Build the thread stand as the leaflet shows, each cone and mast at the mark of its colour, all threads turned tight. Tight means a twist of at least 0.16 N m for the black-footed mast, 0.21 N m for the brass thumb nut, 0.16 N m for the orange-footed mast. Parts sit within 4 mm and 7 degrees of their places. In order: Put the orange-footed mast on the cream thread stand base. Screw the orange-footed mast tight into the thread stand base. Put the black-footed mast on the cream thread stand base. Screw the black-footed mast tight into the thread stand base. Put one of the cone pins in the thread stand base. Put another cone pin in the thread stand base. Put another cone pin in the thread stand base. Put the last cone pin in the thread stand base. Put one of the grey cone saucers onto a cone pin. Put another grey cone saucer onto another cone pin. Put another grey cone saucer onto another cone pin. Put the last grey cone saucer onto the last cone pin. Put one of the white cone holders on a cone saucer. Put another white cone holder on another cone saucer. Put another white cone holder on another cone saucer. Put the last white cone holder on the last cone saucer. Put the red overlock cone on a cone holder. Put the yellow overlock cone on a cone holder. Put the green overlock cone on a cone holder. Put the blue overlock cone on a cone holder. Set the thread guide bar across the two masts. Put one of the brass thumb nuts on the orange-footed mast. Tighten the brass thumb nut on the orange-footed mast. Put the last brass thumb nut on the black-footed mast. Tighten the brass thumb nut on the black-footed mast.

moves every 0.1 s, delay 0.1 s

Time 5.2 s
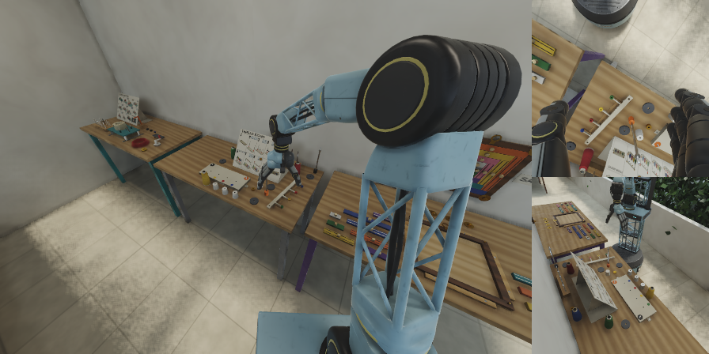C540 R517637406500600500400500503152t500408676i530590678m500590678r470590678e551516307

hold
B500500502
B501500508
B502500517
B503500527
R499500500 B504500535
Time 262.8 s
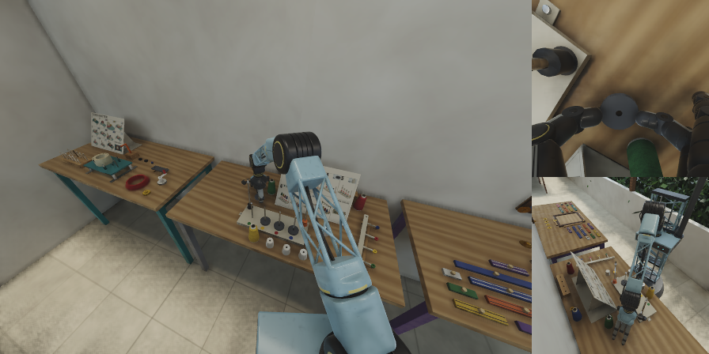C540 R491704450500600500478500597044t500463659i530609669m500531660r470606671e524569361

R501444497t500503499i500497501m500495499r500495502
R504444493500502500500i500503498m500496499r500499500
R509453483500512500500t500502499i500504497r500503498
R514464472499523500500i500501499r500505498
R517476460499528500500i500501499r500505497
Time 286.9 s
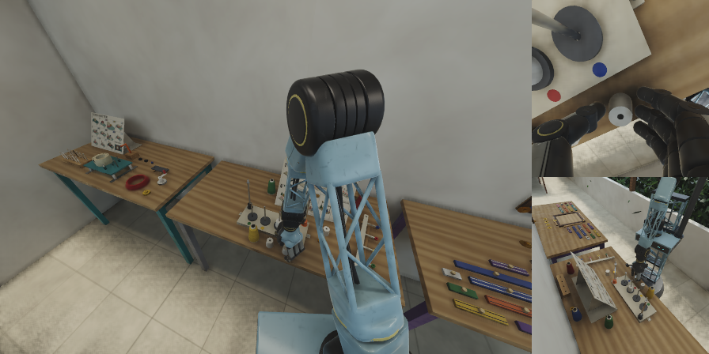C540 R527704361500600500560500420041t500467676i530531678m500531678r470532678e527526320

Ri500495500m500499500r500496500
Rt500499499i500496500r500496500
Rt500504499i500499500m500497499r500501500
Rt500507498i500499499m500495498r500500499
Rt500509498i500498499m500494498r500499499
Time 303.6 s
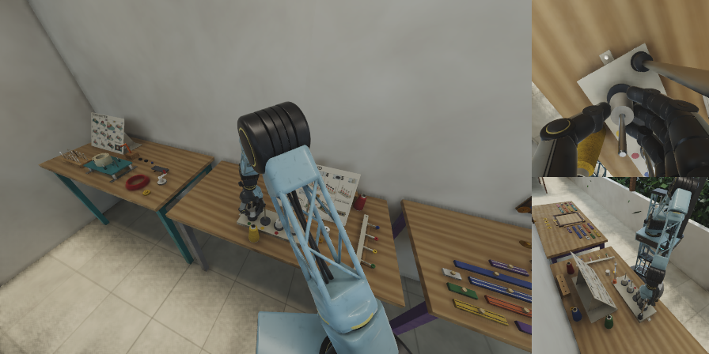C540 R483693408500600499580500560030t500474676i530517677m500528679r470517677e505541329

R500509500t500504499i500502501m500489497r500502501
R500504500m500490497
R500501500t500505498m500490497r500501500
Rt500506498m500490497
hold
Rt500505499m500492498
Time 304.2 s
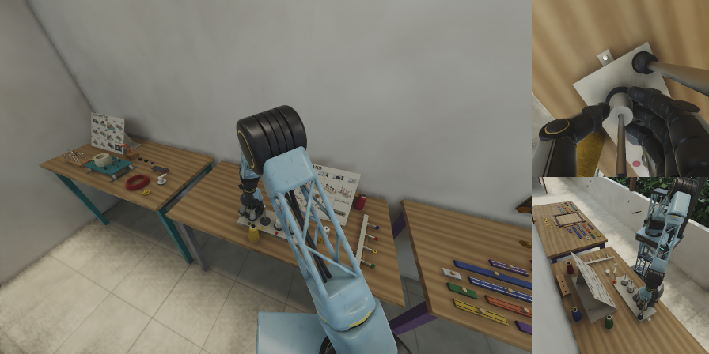C540 R482696409500600500580500560032t500473677i530519678m500528679r470519677e504543332

Rt500502500m500497500
Rt500499500m500501500
Ri500501500r500501500
Rt500499500i500502500m500501500r500502500
Rt500499500
Rt500497500i500504500m500503500r500504500
Rt500493499i500509500m500506499r500509500
Rt500491499i500512500m500508499r500512501
Rt500493499i500511500m500505499r500511501
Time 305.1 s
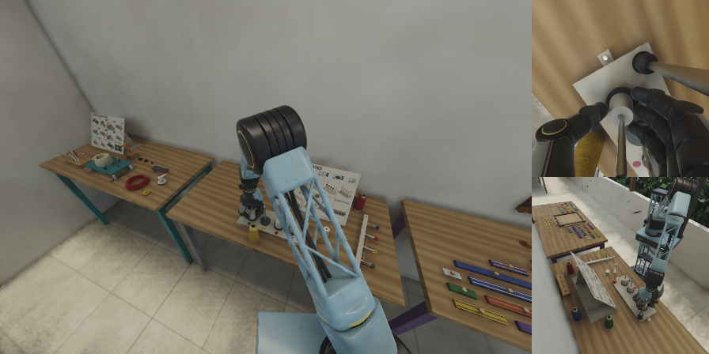C540 R482697409500600500580500560042t500468676i530526678m500533679r470526677e504543332

Rt500497500m500501500
Rt500499500
R500498500m500498500
R500490500
R500480500
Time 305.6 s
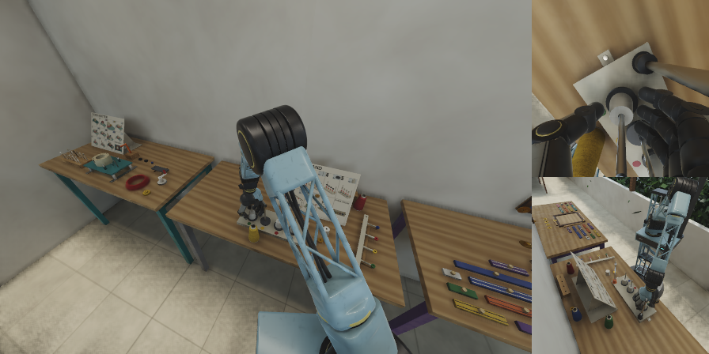C540 R482696408500600500580500560049t500463676i530535678m500535678r470534678e504543331

R501468499
R501459499
R501452499500498500500
R502449500500496500500t500499500i500501501m500501500r500501500
R509446499500493500500
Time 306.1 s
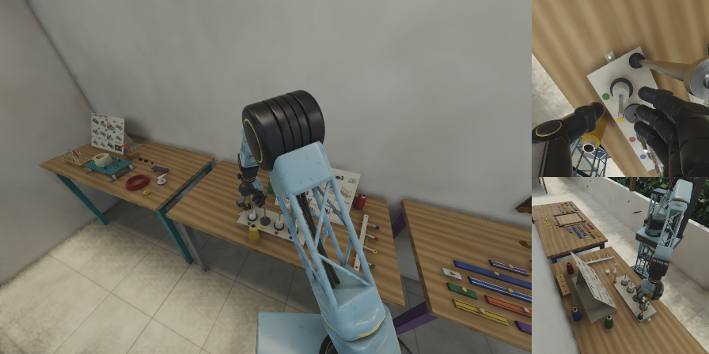C540 R483675408500600501579500562048t500463676i530535678m500535678r470534678e509534323

R517444496499490500500i500501500
R528447493499489500500
R537455492499488499500
R547466490499489499500
R554475488499489500500
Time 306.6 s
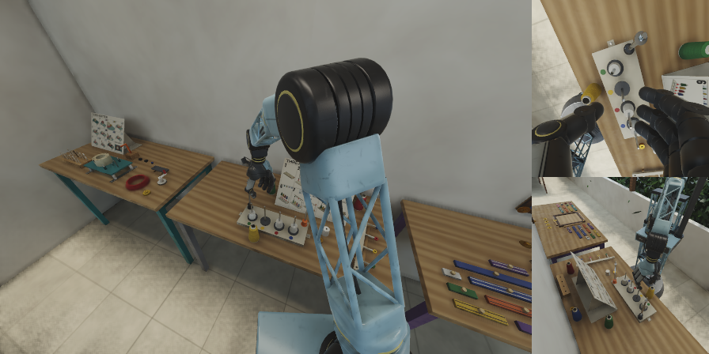C540 R496648406500600501565500576050t500463676i530536678m500535678r470535678e522521310

R558485487500490500500
R560492487500491499500
R560495487499491499500
R560496487499491499500
R560496487500491500500
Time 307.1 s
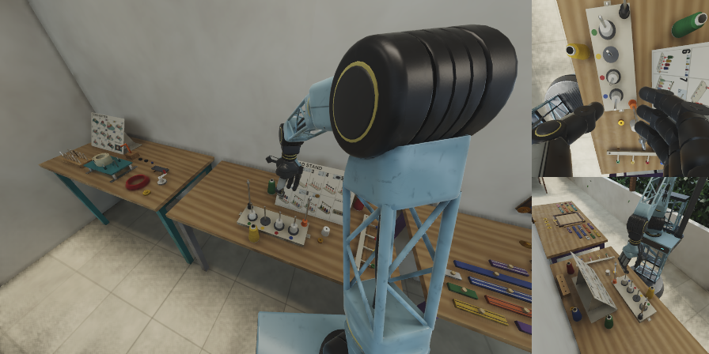C540 R528642399499600501550500586050t500463676i530536678m500535678r470535678e538514300

R559496487500492500500
R560498487499492499500
R560501487499491499500
R558509487500490499500
R555517488500489499500
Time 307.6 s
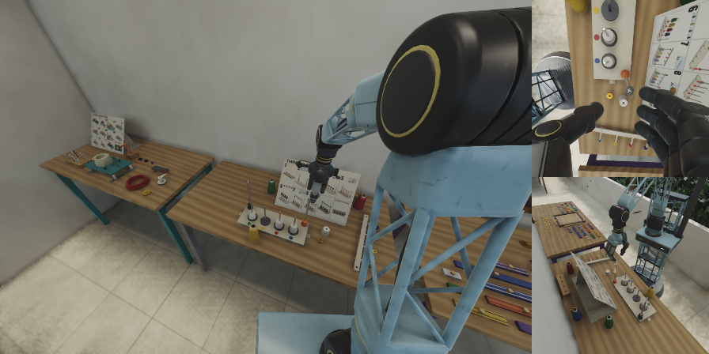C540 R560641391499600500535500594050t500463676i530536678m500535678r470535678e548511294

R548531489500488499500
R538543492500488499500
R526553495500489499500e505513534
R515558498500490500500e504516539
R506561499500490499500
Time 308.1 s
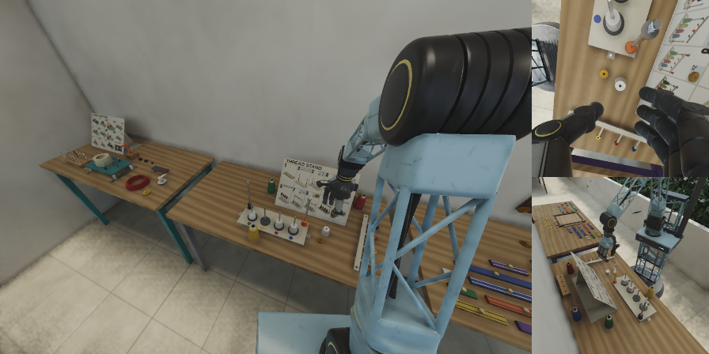C540 R582666387499600500512500599050t500462676i530536678m500536678r470535678e555516308

R501559499501491499500
R499552499501493500500
R499542500501494500500
R499529500501496500500
R499517500501498500500
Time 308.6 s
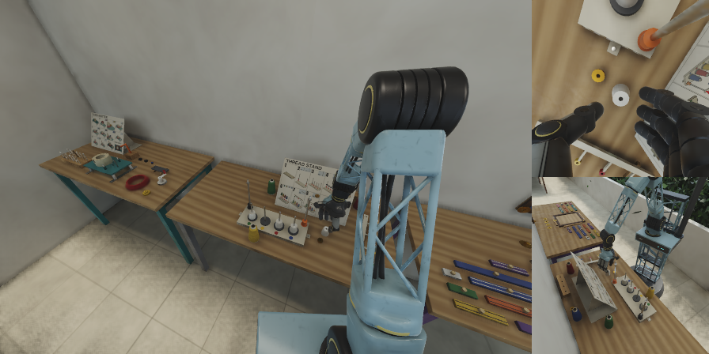C540 R582690387500600500499500600050t500462676i530536678m500536678r470535678e558525324

R499508500
hold
R500500500
hold
R500501500
R501506501
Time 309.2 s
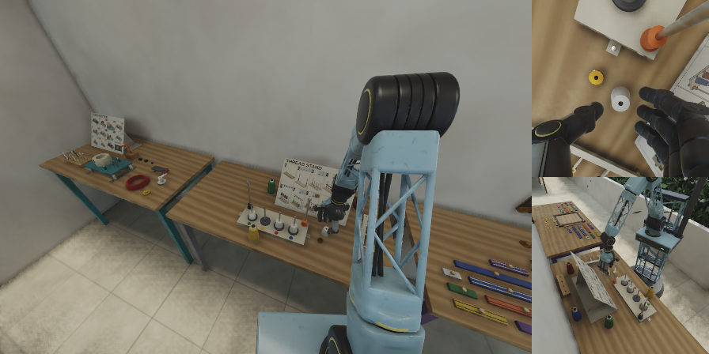C540 R582693387500600500499500600050t500462676i530536678m500536678r470535678e559527327

R501512501
R501519500
R501521500
R501518500
R500511500500499500500
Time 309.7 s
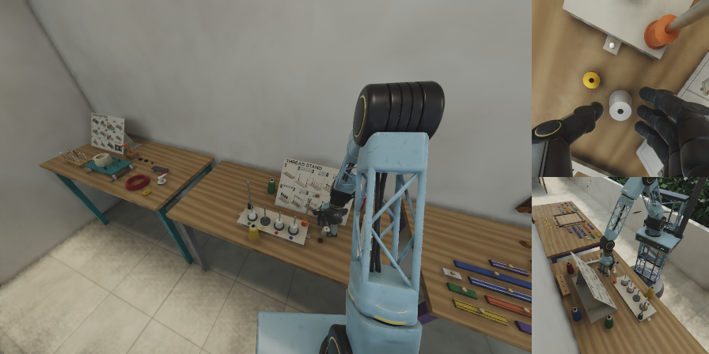C540 R583702387500600500499500600050t500462676i530536678m500536678r470535678e561531333

R499505499
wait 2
Rt500502500i500499500m500498500r500498500
Rt500505500i500495500m500494500r500495500
Rt500508500i500492500m500491500r500492500
Rt500511500i500489500m500489500r500490500
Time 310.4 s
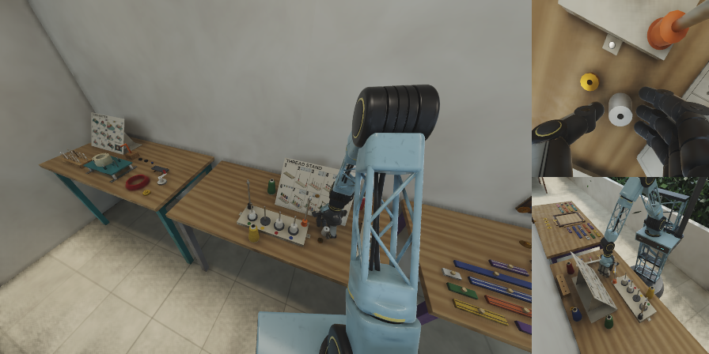C540 R582704387500600500498500600044t500465676i530533678m500532678r470532678e562533335

Rt500510500i500490500m500494500r500495500
Rt500501500i500495500m500499500r500495500
Rt500501500i500501500m500497499r500499500
Rt500503499i500501500m500495499r500499500
Rt500507498i500499499m500494498r500498499
Rt500509497i500497499m500493498r500497499
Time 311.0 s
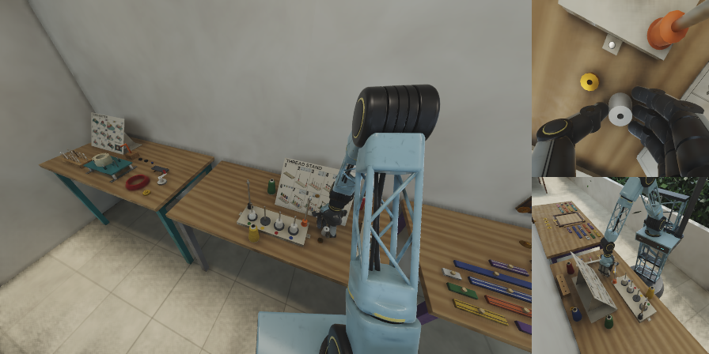C540 R582704387500600500498500600033t500471676i530525678m500527679r470524678e562533335

hold
Ri500498500m500492498
hold
hold
R500491500t500513496i500496499m500488497r500496499
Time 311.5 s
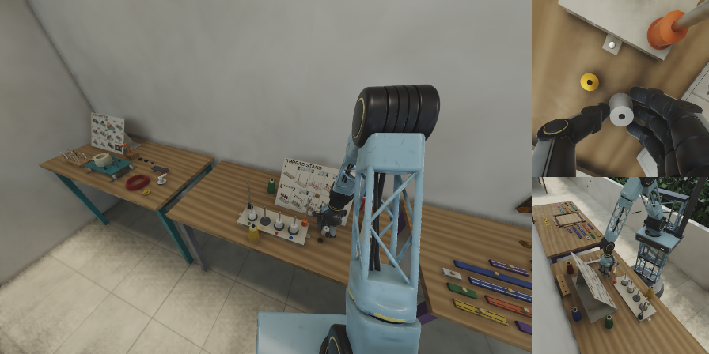C540 R582704387500600500498500600031t500473675i530522677m500528679r470522677e562533335

R500479500t500522492i500491497m500483495r500491497
R500462500500501500500t500525490i500490497m500480494r500490497
R500449500m500477493r500492498
R500441500500501500500t500517493r500496499
R500439500t500512496i500500501m500477494r500500501
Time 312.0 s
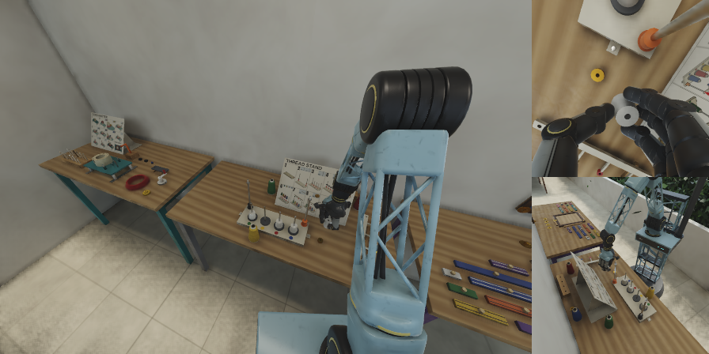C540 R583686387500600501499499600029t500480673i530512674m500533680r470511674e559525324

R500439500499501500500t500508498i500503501m500479494r500503501
R499439500499502500500t500505499i500504502m500481495r500505502
R493439501t500503500i500505502m500483496r500505502
R486441502499501500500t500502499i500505501m500485496r500505501
R474448506499502500500t500502499i500504501r500504501
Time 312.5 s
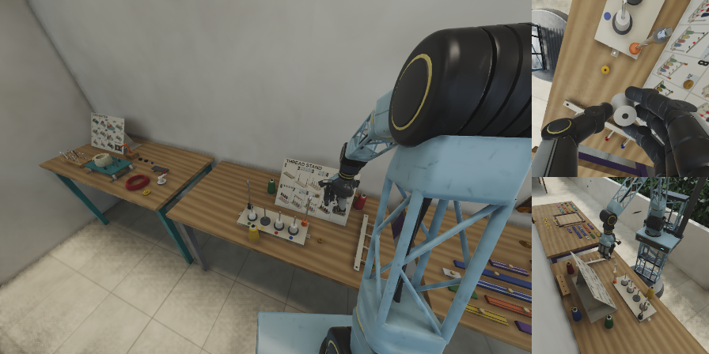C540 R580653387500600501501499600031t500477676i530516676m500531680r470516676e556513300

R462458508t500502499i500504501m500488497r500504501
R451472510499501500500t500504499i500502501m500487497r500502501
R444485512499501500500t500508498i500499500m500486496r500499500
R440497512499501500500t500512496i500497499m500485495r500497499
R439504513499501500500
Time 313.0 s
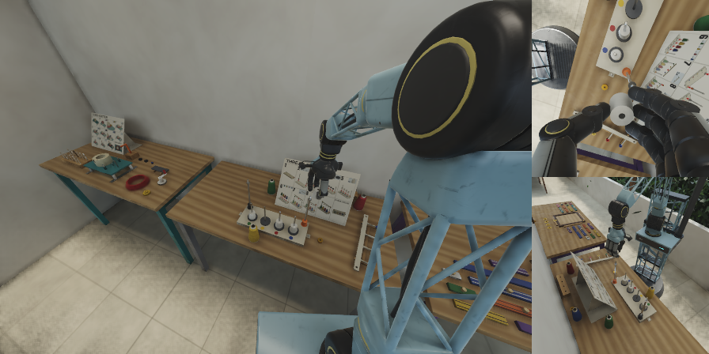C540 R557636392500600500504500600031t500474676i530519677m500528679r470519677e551510290

R440507512500501500500e480505514
R441509512500501501500t500510497m500486496
R442514511500501501500
R445522511500502501500
R453533510
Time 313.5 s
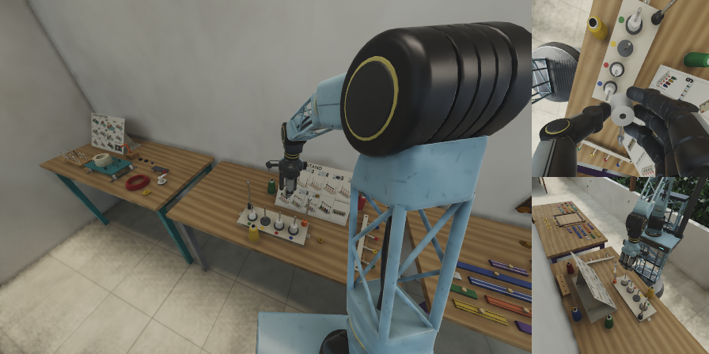C540 R525642398501600499506501600030t500475676i530517676m500528679r470517676e541513299

R463542508501501501500t500509498m500485496
R477544505
R489540502501501501500
R496528500t500508497i500501500m500487496r500501500
R500517500t500507498
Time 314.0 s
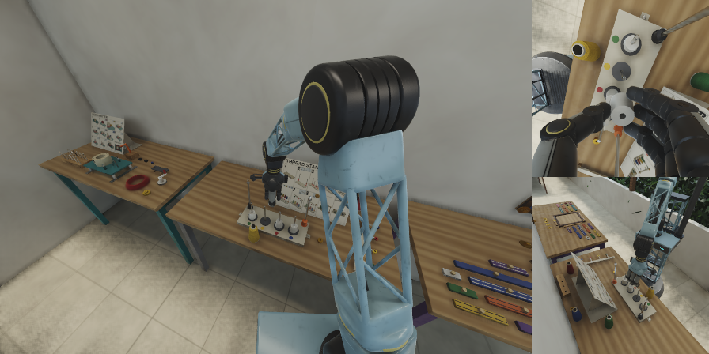C540 R510663401500600499508501600031t500475676i530517676m500528679r470517676e531521312

R501508500t500506498m500488497r500502501
Ri500501501
Rt500507498i500501500m500486496
hold
R499500500
R494500501
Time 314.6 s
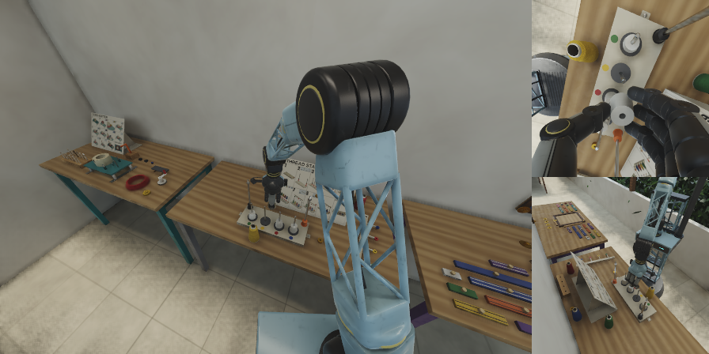C540 R510666401500600500508500600031t500474676i530518677m500528679r470519677e530522315

R487500502
R482501502t500508498i500499500r500499500
R481502502
R485501502
R491501502m500487496
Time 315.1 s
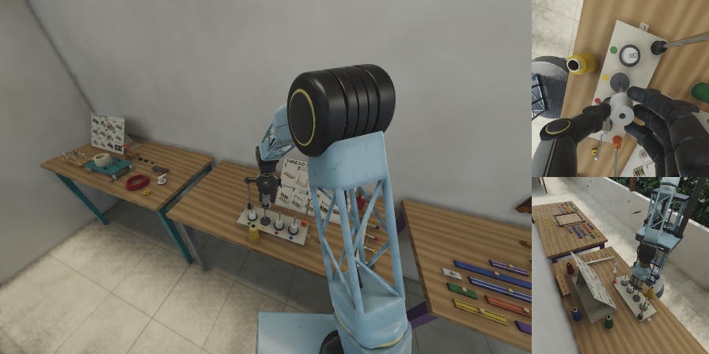C540 R502667402500600500508500600031t500474676i530518677m500528679r470518677e527523316

R497503501t500507498i500501501
R499505500t500506498m500488497r500501500
R500506500
R500506500t500505499
R501504500i500501500m500489497r500501500
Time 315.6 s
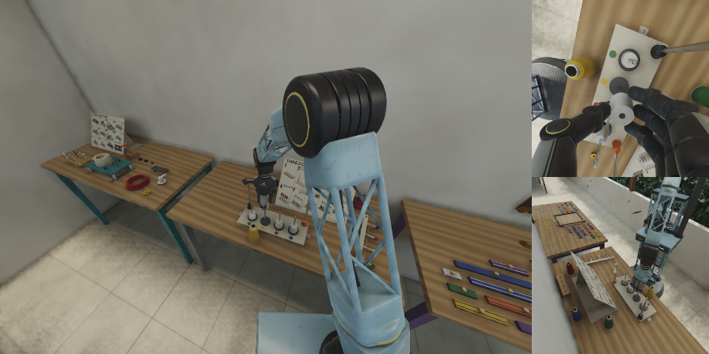C540 R500669403500600500508500600031t500474676i530519677m500528679r470518677e526524317

hold
hold
hold
R501507499m500489497
R501516498t500506498m500488497
R502527497
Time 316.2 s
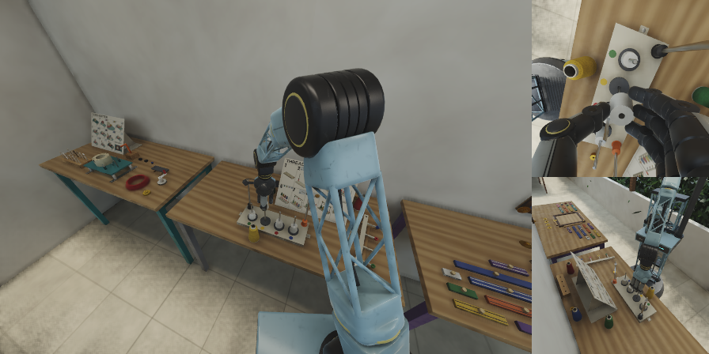C540 R501671403500600500508500600031t500474677i530520677m500528679r470519677e526525319

R502534496m500489497
R502538497
R501537498t500507498i500499500m500488497
R501531499
R500523500t500508498r500499500
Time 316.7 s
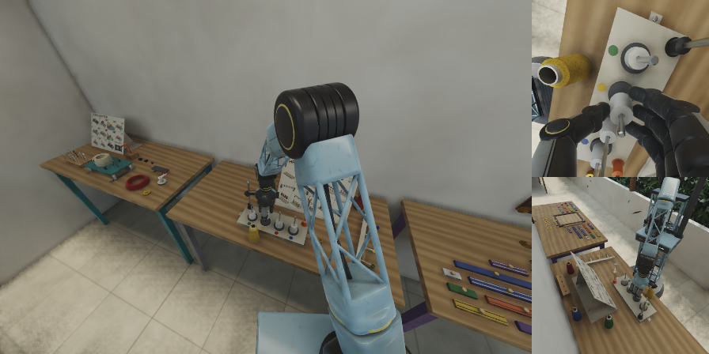C540 R502689401500600500508500600031t500473677i530520677m500528679r470519677e522532327

R500515500m500489497
R500509500t500507498
R501504500t500506498r500501500
Ri500501500m500490497
Rt500505498
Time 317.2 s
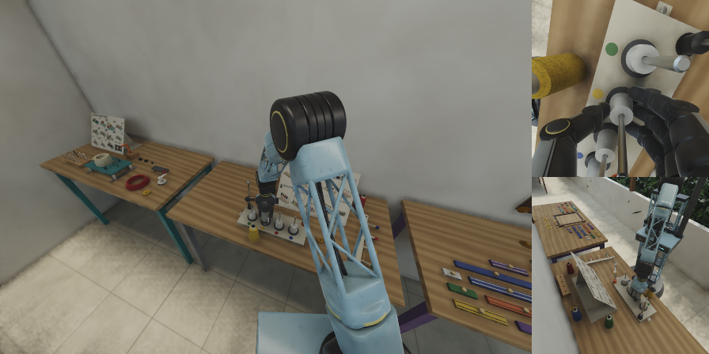C540 R502696401500600500508500600031t500474677i530519677m500528679r470518677e521536332

Rt500506498
Ri500499500m500491498
Rt500502500i500499500m500497500
Rt500499500i500501500m500501500
Rr500501500
Rt500499500i500502500m500501500
Rt500499500i500502500m500501500r500502500
R500500500t500497500i500503500m500503500r500504500
Rt500493499i500509500m500506499r500509500
Rt500491499i500512500m500508499r500512500
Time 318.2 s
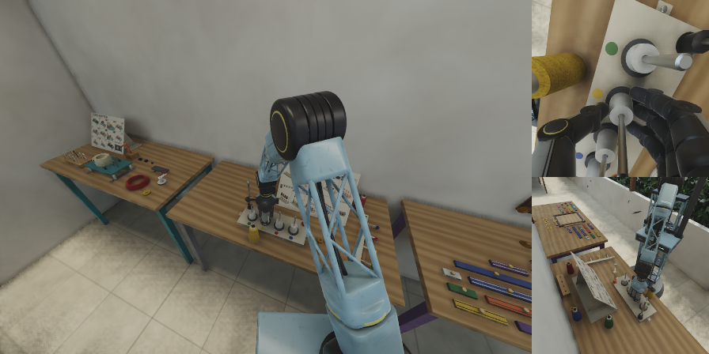C540 R502697401500600500508500600038t500470677i530522678m500531679r470522677e521536332

Rt500494499m500505499
Rm500501500r500506501
Rt500499500i500503501m500498500r500503501
R500498500
R500490500i500501500
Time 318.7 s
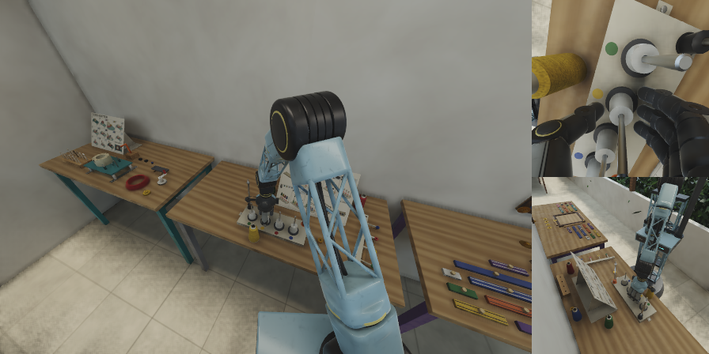C540 R502697401500600500508500600049t500463676i530534678m500535678r470534678e521536332

R500480500
R500467500
R501459500
R502457500500501499500
R506461502499502499500t500498500i500502500m500502500r500502500
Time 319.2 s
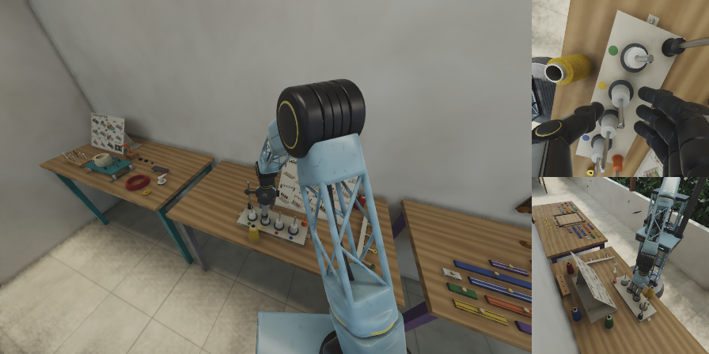C540 R502681401500600501509499600048t500463676i530534678m500535678r470534678e524529324

R518469508499503500500t500495500i500505500m500505500r500505500
R533477514499504500500r500505500
R545481518500504500500
R551481521500505500500
R554480521500505500500
